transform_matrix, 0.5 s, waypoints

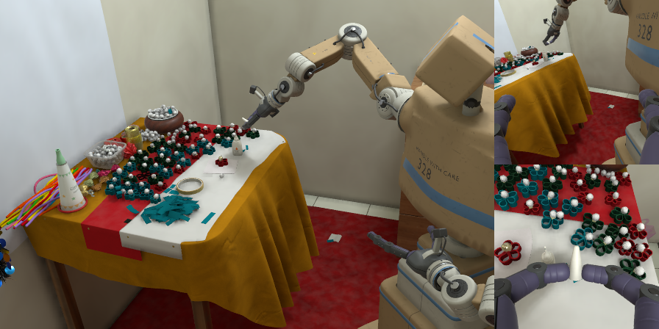R 368 -684 108, 48 -57 -66, -71 -70 9, 9, tips 0 -14 130, 0 12 130. L 304 106 131, -16 -99 -7, -98 16 -13, 126, tips 0 75 146, 0 -74 147. Camera 945 878 869, -30 -82 -49, -92 38 -8
right matrix: 0.518 -0.708 0.479 0.368 -0.425 -0.700 -0.574 -0.684 0.742 0.094 -0.663 0.108; gripper: 0.009; thumb: 0.000 -0.014 0.130; index: 0.000 0.012 0.130
left matrix: -0.136 -0.978 -0.157 0.304 -0.048 0.165 -0.985 0.106 0.990 -0.126 -0.070 0.131; gripper: 0.126; thumb: 0.000 0.075 0.146; index: 0.000 -0.074 0.147

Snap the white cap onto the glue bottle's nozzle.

right matrix: 0.182 -0.814 0.552 0.400 -0.175 -0.579 -0.796 -0.680 0.968 0.048 -0.248 0.132; gripper: 0.000; thumb: 0.000 -0.011 0.128; index: 0.000 0.008 0.129
left matrix: -0.136 -0.978 -0.157 0.304 -0.048 0.164 -0.985 0.106 0.990 -0.127 -0.069 0.131
